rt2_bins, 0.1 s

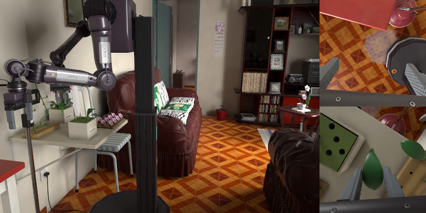R 424 -118 206, -11 22 -97, 90 44 0, 33. L 342 439 253, 0 0 -100, 0 -100 0, 110. Base. Camera -240 1373 542, 4 -97 -23, -100 -4 0

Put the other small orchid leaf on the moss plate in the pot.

0 122 127 129 128 128 152 182 128 128 128 128 128 128 0 128 128 128
